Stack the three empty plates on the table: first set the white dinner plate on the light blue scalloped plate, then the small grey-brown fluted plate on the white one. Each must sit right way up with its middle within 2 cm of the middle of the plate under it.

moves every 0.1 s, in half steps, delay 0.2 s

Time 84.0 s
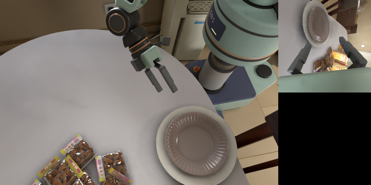C564 R525655326554554436536416459080e537546399

hold
R504498499
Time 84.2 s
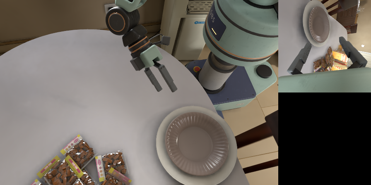C564 R525655326554554436536416459080e537546400

hold
hold
hold
hold
hold
hold
hold
R500500500
done
